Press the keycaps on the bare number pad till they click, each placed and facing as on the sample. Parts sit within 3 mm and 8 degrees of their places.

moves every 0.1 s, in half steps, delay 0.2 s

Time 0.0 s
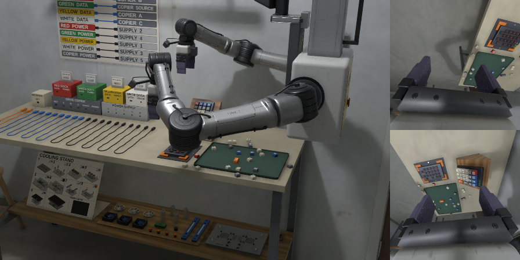C521 R488625752500600500537500593094e557612781 L466639649500600500536500593094e488627578

hold
R500498500 L500498500
R500490500e500490500 L500490500e500490500
R500480500e500480500 L500482500e500480500
R500472500e500472500 L500472500e500472500
R500466500e500466500 L500466500e500466500
R500458500e500458500 L500456500e500458500
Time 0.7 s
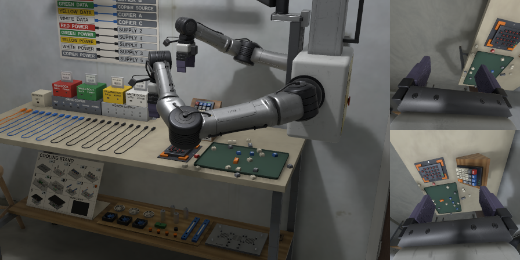C521 R489622752500600500537500593094e557610781 L466637649500600500536500593094e488625578

R498450500e498452498 L500450500e500454502
R498446500e498450498 L500446500e498452502
R500454500e500458500 L500456500e500458500
R502458500e500460500 L500458500e500458500
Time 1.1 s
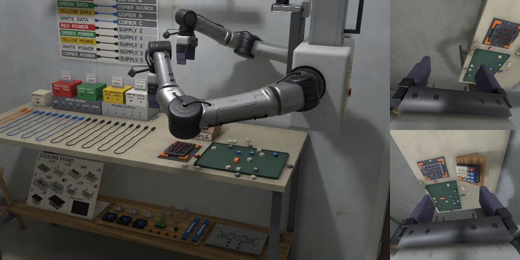C521 R488613752500600500537500593094e557601781 L466628649500600500536500593094e488616578

R502460500e500458500 L500458500e500458500
R500460500e500458500 L500460500e500458500
R498460500e500460500 L500460500e500460500
R500460500e500460500 L500460500e500460500
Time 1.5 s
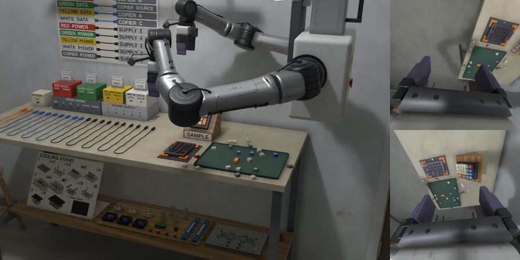C521 R489603752500600500537500593094e557592781 L466618649500600500536500593094e488607578

R500460500e500460500 L500462500e500460500
R500458500e500460500 L500460500e500460500
R500460500e500460500 L500460500e500460500
R500462500e500460500 L500460500e500460500
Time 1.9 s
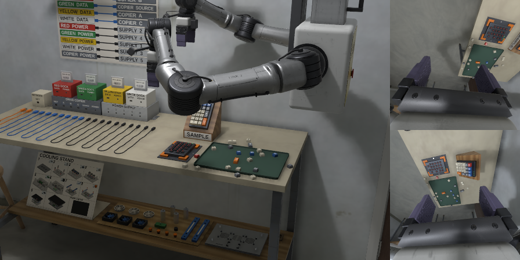C521 R488595752500600500537500593094e557583781 L466610649500600500536500593094e488598578

R500462500e500460500 L500462500e500460500
R500458500e500460500 L500460500e500460500
R500460500e500460500 L500460500e500460500
R500462500e500462500 L500462500e500462500
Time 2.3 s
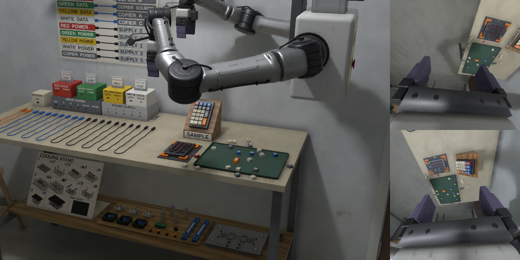C521 R488586752500600500537500593094e557575781 L466601649500600500536500593094e488589578

R500464500e500464500 L500464500e500464500
R500462500e500462500 L500462500e500462500
R500460500e500460500 L500460500e500460500
R500460500e500460500 L500460500e500460500
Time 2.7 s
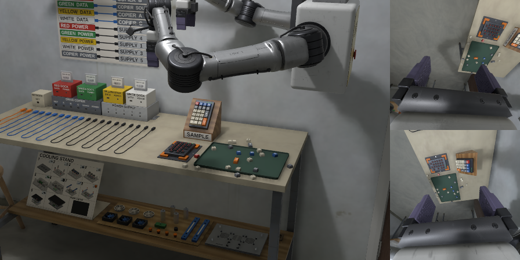C521 R488578752500600500537500593094e557566781 L466593649500600500536500593094e488581578

R500464500e500462500 L500464500e500462500
R500464500e500462500 L500464500e500462500
R500464500e500464500 L500462500e500462500
R500462500e500464500 L500462500e500464500
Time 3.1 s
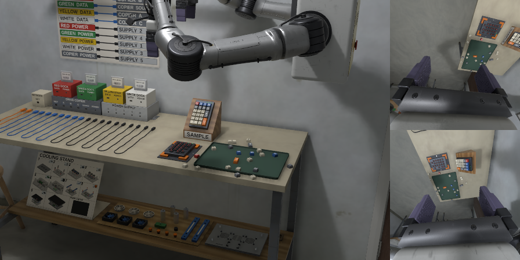C521 R488569752500600500537500593094e557558781 L466584649500600500536500593094e488573578

R500464500e500464500 L500462500e500464500
R500466500e500464500 L500466500e500466500
R500472500e502470502 L500474500e502470498
R500482500e502478502 L500484500e502476498
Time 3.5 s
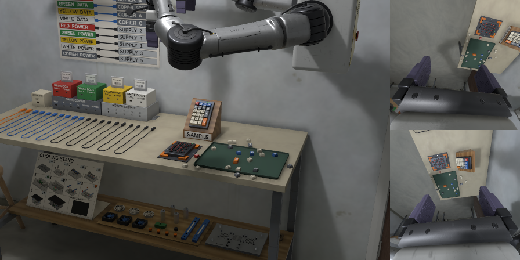C521 R488562752500600500537500593094e557550781 L466576649500600500536500593094e488565578

R500492500 L500492500
hold
hold
hold
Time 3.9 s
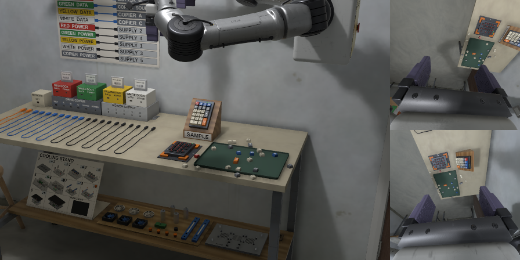C521 R488557752500600500537500593094e557545781 L466573649500600500536500593094e488560578

hold
hold
B501500503
B502500510
B503500518
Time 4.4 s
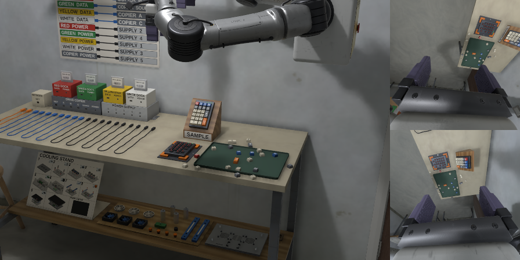C521 R488557752500600500537500593094e557545781 L466572649500600500536500593094e488560578

B504500526
B506500534
B507499542
B509499549
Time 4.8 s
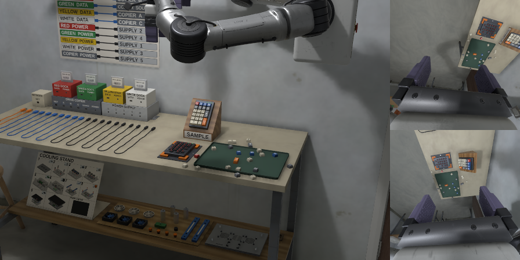C521 R483557747500600500532500595094e550545779 L465572643500600500532500595094e491560573

B510499555
B511499562
B513498567
B514496572
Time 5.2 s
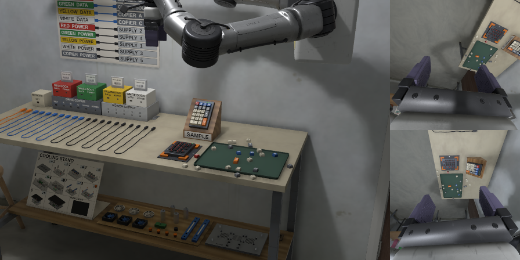C521 R467557729500600500518500598094e529545771 L465572624500600500518500598094e500560558

B514495575
B515495578
B515494581
B515492583
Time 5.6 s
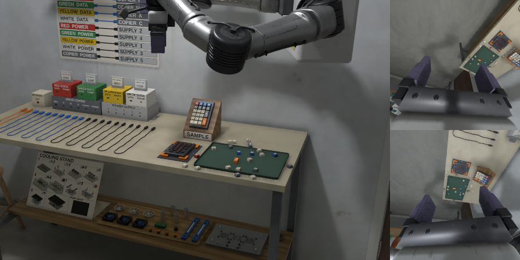C521 R449557701500600500497500600094e501545754 L469572598500600501497499600094e517560541

B515491584
B515491584
B514490583
B512489582
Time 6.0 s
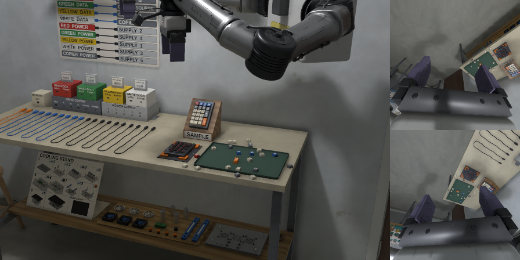C521 R437557666500600500473500596094e474545730 L481572571500600501472499596094e542560527

B511489579
B510489575
B509489570
B508490566
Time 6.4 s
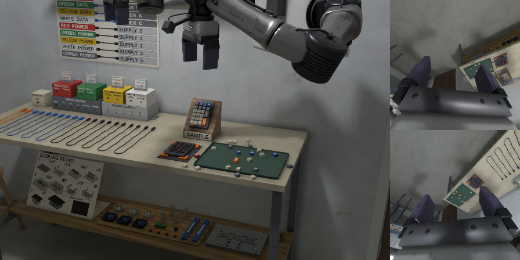C521 R433557630500600500450500587094e453545702 L500572549500600500450499587094e569560521

B506490561
B504491555
B504492548
B504494541
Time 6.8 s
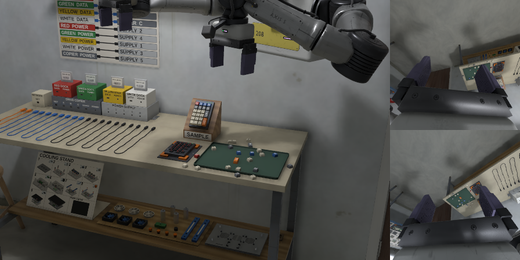C521 R437557603500600500434500575094e443545677 L519572536500600500434500575094e592560523

B502495534
B501496526
B501497518
B501498510
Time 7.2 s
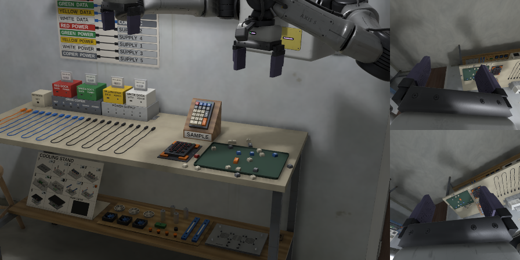C521 R443557586500600500425500566094e440545660 L533572530499600500425500566094e607560527

hold
hold
hold
hold
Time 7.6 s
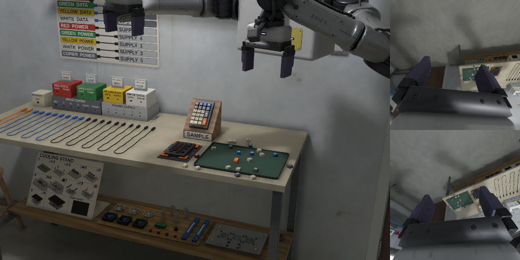C521 R446557582500600500422500563094e439545656 L537572529500600500422500563094e611560529

hold
R504554514e486504530 Le500500500
R510608529502504498500e476506558 Le500500500
R515634550505506495500e474520568
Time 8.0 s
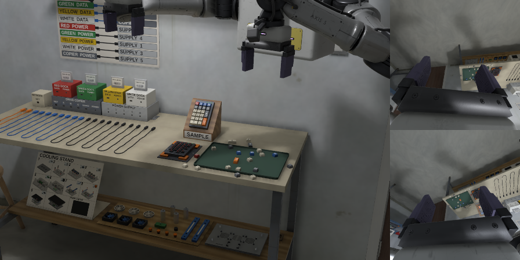C521 R446558582500600500422500563094e439545656 L537572529500600500422500563094e611560529

R521626564505506495500e478544570
R527624575505508495500e482560571
R528620579505508495500e487560575
R528614579505508493500e492554570
